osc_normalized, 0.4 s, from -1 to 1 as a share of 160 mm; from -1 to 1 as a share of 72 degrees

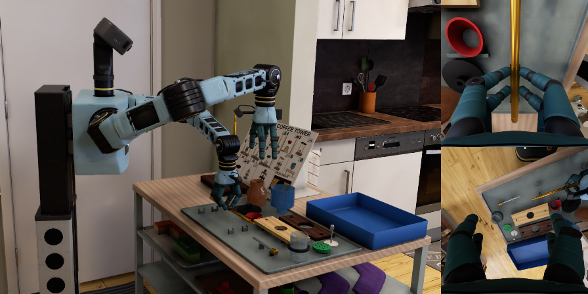R 524 -233 1141, 0 0 -100, 0 100 0, 112, tips 19 -66 131, 19 66 131, -19 66 131, -19 -66 131. L 469 26 877, 0 0 -100, -95 -33 0, 10, tips 19 13 130, 19 -12 131, -19 -12 130, -19 14 130. Base. Camera 126 -1712 1509, 17 96 -23, 98 -17 3

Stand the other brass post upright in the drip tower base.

[0.000, 0.000, 0.000, 0.000, 0.000, 0.000, -1.00, 0.000, 0.000, 0.000, 0.000, 0.000, 0.000, 0.000, 0.000, 0.000, 0.000, 0.000, 0.000, 0.000, 0.001, 0.035, 0.000, 0.000, 0.000, 1.00, 0.000, 0.000, 0.000, 0.000, 0.000, 0.000, 0.000, 0.000, 0.000, 0.000, 0.000, 0.000, 0.000, 0.000, 0.000]
